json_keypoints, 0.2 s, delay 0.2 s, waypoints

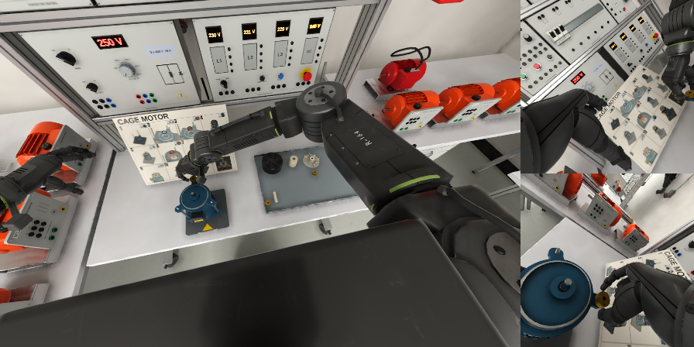R 455 160 179, 0 0 -100, 34 94 0, 15, tips 5 20 105, 21 59 105, 5 38 58, -8 35 52, -18 34 47. L 429 382 337, 38 -18 -91, -82 38 -42, 81, tips 13 10 103, 18 -89 104, 3 -90 105, -11 -90 102, -24 -88 86. Base. Camera 118 -11 720, 49 -10 -87, -20 -98 0
{"right": {"points": [454.5, 160.4, 298.8, 448.9, 143.8, 178.8, 460.9, 177.0, 178.8], "thumb": [5.1, 20.2, 104.8], "index": [20.9, 58.7, 104.9], "middle": [5.4, 37.6, 58.4], "ring": [-8.0, 34.7, 52.4], "little": [-18.2, 34.5, 47.4]}, "left": {"points": [383.9, 403.3, 446.0, 387.9, 401.2, 315.9, 470.9, 362.9, 358.1], "thumb": [12.7, 10.3, 103.3], "index": [17.7, -89.0, 104.3], "middle": [3.3, -89.5, 105.3], "ring": [-10.6, -90.1, 102.1], "little": [-23.6, -87.9, 85.7]}, "base": [0.0, 0.0, 0.000]}

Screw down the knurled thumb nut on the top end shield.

{"right": {"points": [455.1, 159.7, 298.3, 450.7, 149.1, 178.2, 459.0, 171.7, 178.4], "thumb": [-1.9, 28.8, 104.3], "index": [26.8, 50.5, 104.4], "middle": [5.3, 37.6, 58.4], "ring": [-8.0, 34.7, 52.0], "little": [-18.1, 34.4, 47.5]}, "left": {"points": [383.6, 402.4, 446.0, 387.6, 400.5, 316.0, 470.6, 362.2, 358.0]}, "base": [-0.2, 0.1, 0.000]}
